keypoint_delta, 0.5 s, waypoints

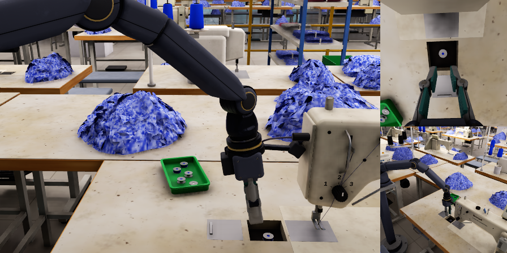R 122 417 666, 17 98 -1, -4 0 -100, 26. Camera 462, 0 34 94, 100 1 0

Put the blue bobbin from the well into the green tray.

R519505499501500505501501496
